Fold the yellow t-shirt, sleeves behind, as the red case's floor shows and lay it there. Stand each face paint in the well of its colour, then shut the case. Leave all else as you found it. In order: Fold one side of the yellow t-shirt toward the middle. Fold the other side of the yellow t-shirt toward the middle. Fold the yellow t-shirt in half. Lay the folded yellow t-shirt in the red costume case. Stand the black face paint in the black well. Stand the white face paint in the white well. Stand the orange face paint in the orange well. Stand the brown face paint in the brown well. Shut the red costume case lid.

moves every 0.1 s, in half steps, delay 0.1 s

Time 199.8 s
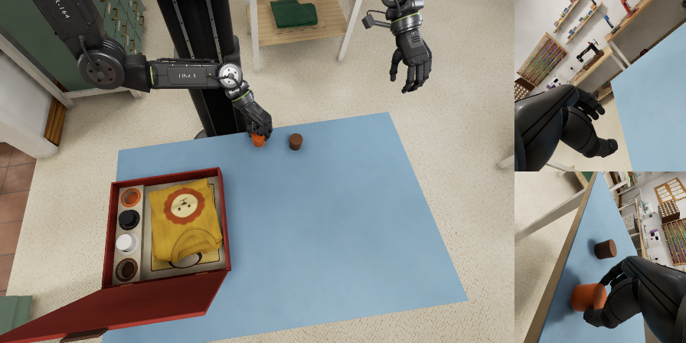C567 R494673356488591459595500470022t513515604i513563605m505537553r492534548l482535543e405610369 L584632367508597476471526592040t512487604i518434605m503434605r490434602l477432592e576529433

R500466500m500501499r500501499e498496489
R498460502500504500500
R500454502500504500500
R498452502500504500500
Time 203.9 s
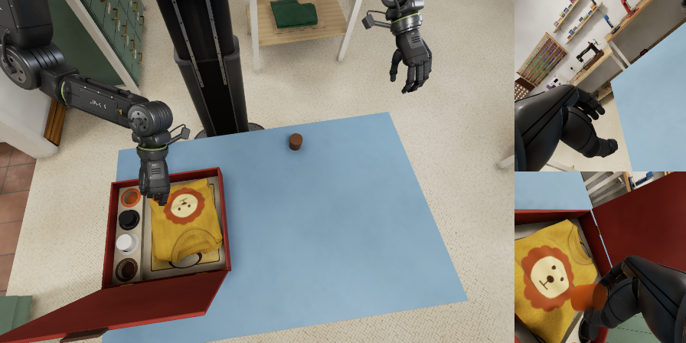C567 R430652303460591489527500404023t513515604i513563605m505538552r492535547l482535543e373602363 L584632367508597476471526592040t512487604i518434605m503434605r490434602l477432592e576529432

R441500482500540502500e559540578
R445500489500540502500e567536571
R448500493500538502500e573528564
R451502500500536502500e572522556
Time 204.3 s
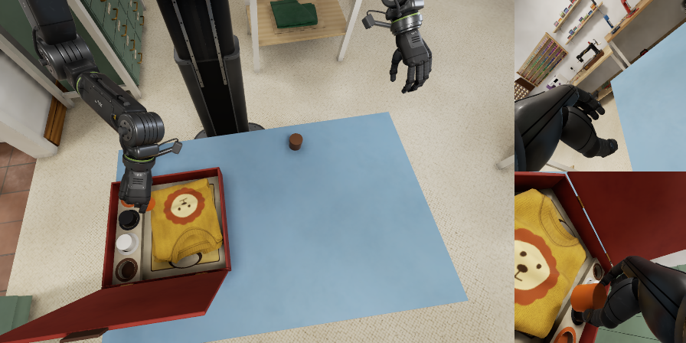C567 R420652299459591499504500400023t513515604i512563605m505538552r492535547l482535543e382608375 L584632367508597476471526592040t512487604i518434605m503434605r490434602l477432592e576529432

R454502505500536502500e569516549
R457504510498536502500e567512540
R461504512500536502500e564508534
R462504515500534502500e561506529
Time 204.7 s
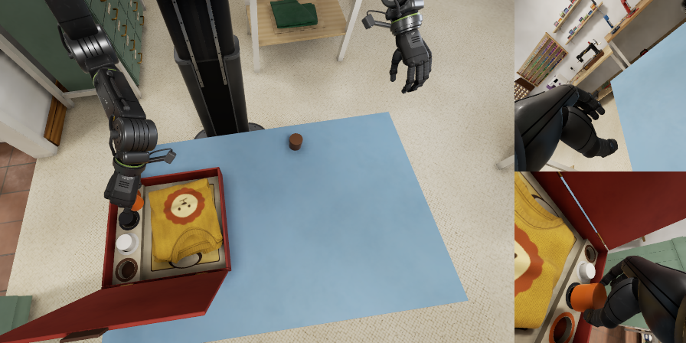C567 R412653300459591507482500402023t513515604i512563605m505538552r492535547l482535543e393612384 L584632367508597476471526592040t512487604i518434605m503434605r490434602l477432592e576529432

R466506517500532502500e556502524
R468506518500532502500e553500519
R472508519500530500500e550498514
R474508517500530500500e547498510
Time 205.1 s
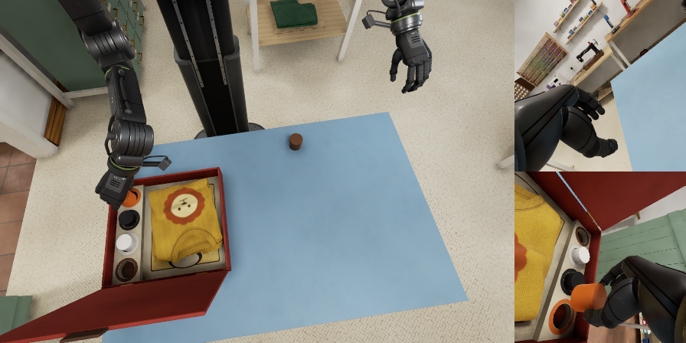C567 R407654303461591516463500407023t513515604i512563605m505538552r492535547l482535543e403612388 L584631367508597476471526592040t512487604i518434605m503434605r490434602l477432592e576529432

R478508516500528500500e543496507
R481508514500526502500e540496502
R483510513500524502500e536494501
R483514511500520500500e527496499
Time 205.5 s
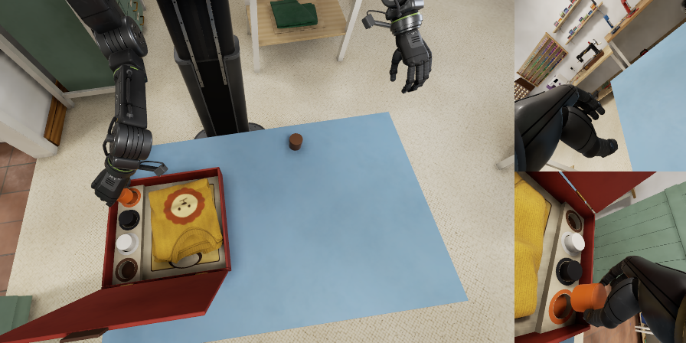C567 R403656306464591522448500414023t513515604i512563605m505538552r492535547l482535543e411612390 L584632367508597476471526592040t512487604i518434605m503434605r490434602l477432592e576529432

R487524512500516500500e507498497
R490534510e487502495
R492546511500506500500e473504494
R492548509500504500500e469504492
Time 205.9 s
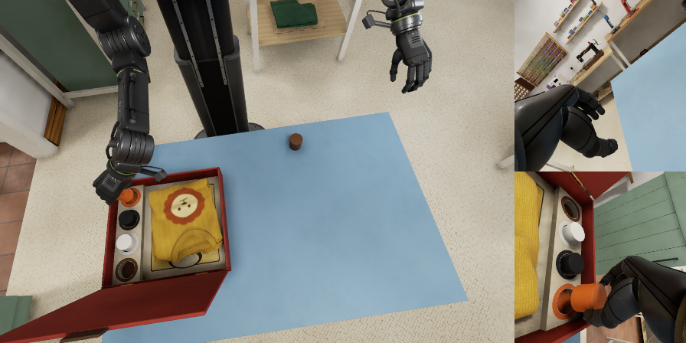C567 R401660308466591525441500419023t513515604i512563605m505538552r492535547l482535543e413611389 L584632367508597476471526592040t512487604i518434605m503434605r490434602l477432592e576529432

R494534507e477502493
R495516505
hold
R498500502
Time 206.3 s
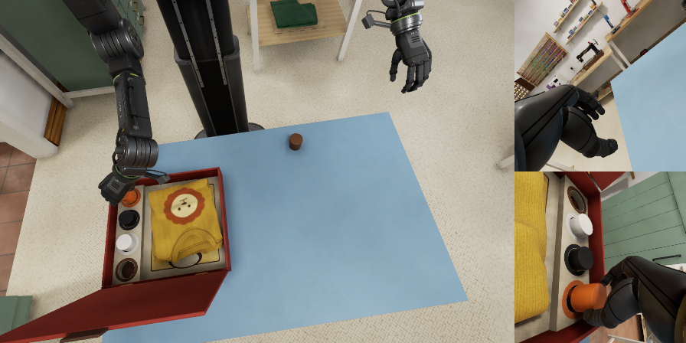C567 R401666309466591526440500420023t513515604i512563605m505538552r492535547l482535543e409612388 L584631367508597476471526592040t512487604i518434605m503434605r490434602l477432592e576529432

hold
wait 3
R498502500
hold
hold
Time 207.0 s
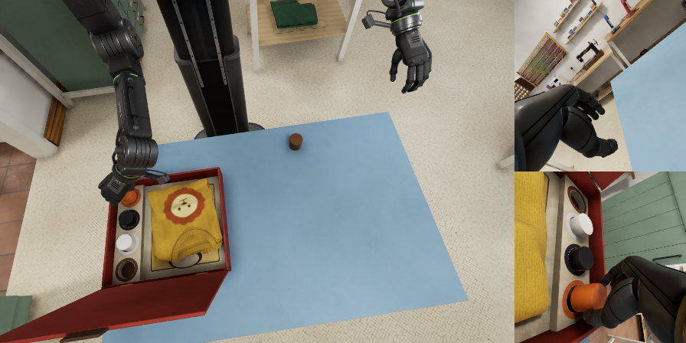C567 R401666308466591526440500420023t513515604i512563605m505538552r492535547l482535543e408612388 L584632367508597476471526592040t512487604i518434605m503434605r490434602l477432592e576529432

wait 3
R499500504500502500500
hold
R499502504
R498504502
R498506502e492502498
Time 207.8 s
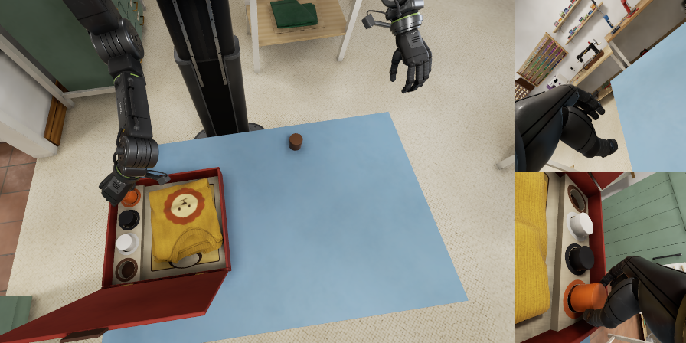C567 R401666309467591526439500421023t513515604i512563605m505538552r492535547l482535543e409612388 L584632367508597476471526592040t512487604i518434605m503434605r490434602l477432592e576529432

R498508502e489502496
R498510502e489502496
R498510500e491500496
R500510500e491500494
